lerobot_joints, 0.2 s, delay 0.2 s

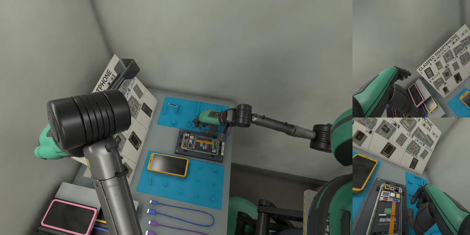R joints -12 28 3 128 11 -72 32, 422 -294 892, 10 4 -99, 96 -27 8, 4, tips 18 33 107, 18 61 108, 6 44 75, -10 40 66, -21 40 59. L joints 90 9 -46 70 39 -103 39, 603 40 1254, 0 0 -100, -100 0 0, 96, tips 15 12 123, 21 -106 124, 4 -106 125, -13 -107 122, -28 -104 102. Torso joints 322. Base. Camera 377 127 1617, 20 -51 -84, -94 -35 -1
{"right_j1.pos": -11.6, "right_j2.pos": 28.0, "right_j3.pos": 2.8, "right_j4.pos": 127.7, "right_j5.pos": 11.3, "right_j6.pos": -72.0, "right_j7.pos": 31.9, "right_grip.pos": 4, "right_thumb_x.pos": 17.6, "right_thumb_y.pos": 33.2, "right_thumb_z.pos": 106.8, "right_index_x.pos": 18.4, "right_index_y.pos": 60.7, "right_index_z.pos": 108.2, "right_middle_x.pos": 6.4, "right_middle_y.pos": 43.8, "right_middle_z.pos": 74.5, "right_ring_x.pos": -9.8, "right_ring_y.pos": 40.2, "right_ring_z.pos": 65.8, "right_little_x.pos": -21.3, "right_little_y.pos": 39.6, "right_little_z.pos": 59.1, "left_j1.pos": 90.0, "left_j2.pos": 8.6, "left_j3.pos": -45.6, "left_j4.pos": 69.9, "left_j5.pos": 39.2, "left_j6.pos": -102.9, "left_j7.pos": 38.9, "left_grip.pos": 100, "left_thumb_x.pos": 15.1, "left_thumb_y.pos": 12.0, "left_thumb_z.pos": 123.1, "left_index_x.pos": 21.1, "left_index_y.pos": -105.7, "left_index_z.pos": 124.2, "left_middle_x.pos": 4.0, "left_middle_y.pos": -106.2, "left_middle_z.pos": 125.3, "left_ring_x.pos": -12.5, "left_ring_y.pos": -106.9, "left_ring_z.pos": 121.5, "left_little_x.pos": -28.1, "left_little_y.pos": -104.4, "left_little_z.pos": 102.2, "t1.pos": 322.3, "forward.pos": 0.0, "left.pos": 0.0, "turn_left.pos": 0.0}

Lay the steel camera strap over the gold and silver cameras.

{"right_j1.pos": 3.2, "right_j2.pos": 18.6, "right_j3.pos": 0.7, "right_j4.pos": 114.9, "right_j5.pos": -5.3, "right_j6.pos": -81.4, "right_j7.pos": 48.4, "right_grip.pos": 4, "right_thumb_x.pos": 17.7, "right_thumb_y.pos": 33.6, "right_thumb_z.pos": 106.7, "right_index_x.pos": 18.3, "right_index_y.pos": 60.8, "right_index_z.pos": 108.2, "right_middle_x.pos": 6.4, "right_middle_y.pos": 43.8, "right_middle_z.pos": 74.6, "right_ring_x.pos": -9.9, "right_ring_y.pos": 40.5, "right_ring_z.pos": 65.7, "right_little_x.pos": -21.1, "right_little_y.pos": 39.6, "right_little_z.pos": 59.1, "left_j1.pos": 90.0, "left_j2.pos": 8.6, "left_j3.pos": -45.6, "left_j4.pos": 69.9, "left_j5.pos": 39.2, "left_j6.pos": -102.9, "left_j7.pos": 38.8, "left_grip.pos": 100, "left_thumb_x.pos": 15.1, "left_thumb_y.pos": 12.0, "left_thumb_z.pos": 123.1, "left_index_x.pos": 21.1, "left_index_y.pos": -105.7, "left_index_z.pos": 124.2, "left_middle_x.pos": 4.0, "left_middle_y.pos": -106.2, "left_middle_z.pos": 125.3, "left_ring_x.pos": -12.5, "left_ring_y.pos": -106.9, "left_ring_z.pos": 121.5, "left_little_x.pos": -28.1, "left_little_y.pos": -104.4, "left_little_z.pos": 102.2, "t1.pos": 322.4, "forward.pos": 0.1, "left.pos": 0.0, "turn_left.pos": 0.0}
